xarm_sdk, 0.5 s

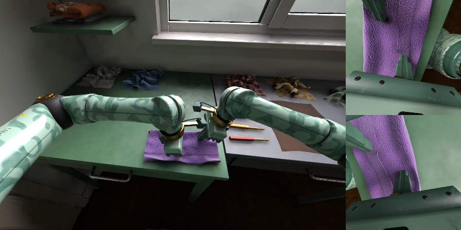R 492 -83 778, 1 32 -95, 100 -1 1, 0. L 427 1 783, 1 -18 -98, -100 0 -1, 0. Base. Head 5 48. Camera 225 7 1199, 67 6 -74, 9 -100 0
right.set_servo_cartesian([492.1, -82.7, 777.7, 179.5, -18.6, 89.9])
right.set_gripper_position(0)
left.set_servo_cartesian([427.5, 0.6, 782.6, -179.6, -10.6, -90.0])
left.set_gripper_position(0)
base.move(0.0, 0.0, 0.0)
head.move(4.9, 47.9)

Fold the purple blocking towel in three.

right.set_servo_cartesian([492.3, -82.6, 777.3, 179.5, -18.6, 89.9])
left.set_servo_cartesian([404.7, 0.8, 784.5, -179.7, -10.6, -90.1])
base.move(0.2, -0.1, 0.0)
